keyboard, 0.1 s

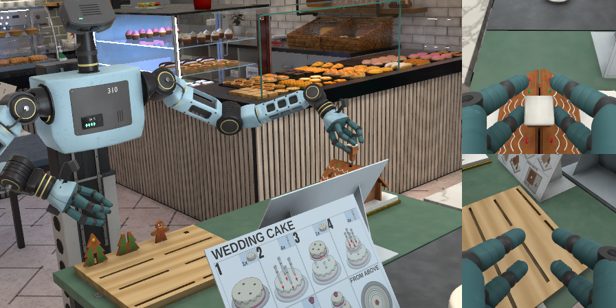R -341 538 1405, 84 53 9, 10 0 -99, 24, tips 19 -20 131, 19 20 131, -19 20 131, -19 -20 131. L 367 543 1922, 48 64 -60, -78 0 -62, 19, tips 18 18 131, 19 -17 131, -19 -18 131, -19 19 131. Base. Camera 736, -1 28 96, 100 5 0

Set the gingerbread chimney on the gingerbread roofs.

-
